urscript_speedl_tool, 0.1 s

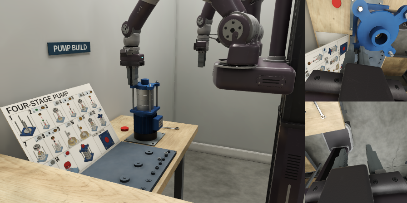R 265 137 1301, -1 100 0, 37 0 93, 44. L -86 187 1036, 1 100 0, 89 -1 -46, 12. Base. Camera 1180, 0 26 97, 100 0 0

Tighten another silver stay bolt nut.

speedl(in_tool([0.000, 0.000, 0.000, 0.00, 0.00, 0.00]), a=5) # right
rq_move(135) # right
speedl(in_tool([0.000, 0.000, 0.000, 0.00, 0.00, 0.00]), a=5) # left
rq_move(255) # left
set_base([0.000, 0.000, 0.00])
